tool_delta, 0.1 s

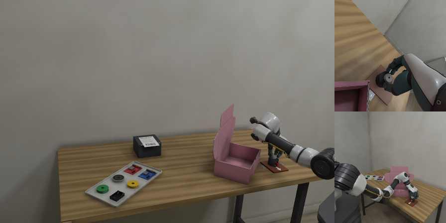R 550 653 1344, 0 100 0, 82 0 57, 29, tips 14 25 124, 23 69 126, 6 69 125, -10 40 61, -22 40 55. Base. Camera 1510, 1 32 95, 100 -4 0

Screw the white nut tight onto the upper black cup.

R500501500500500445499t499500500i500500500m500500500r500500501l500500502 B500500500
